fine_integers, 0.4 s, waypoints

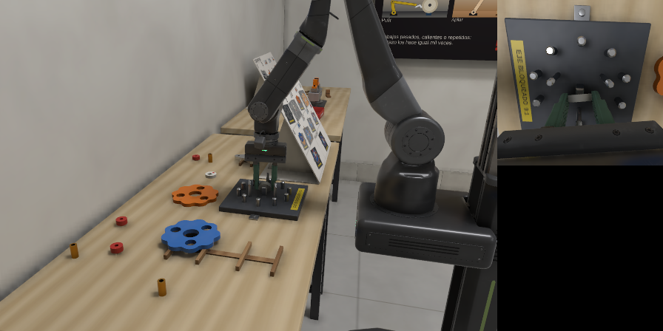R 426 -5 40, 0 6 -100, 99 13 1, 35. Base. Camera 184 1013 494, 26 -90 -35, -96 -27 0
42581,-521,4024,-20456,-23273,-748,3544,0,0,0

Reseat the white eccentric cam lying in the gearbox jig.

42613,-722,5571,-20450,-23267,-739,2322,-7,-12,2
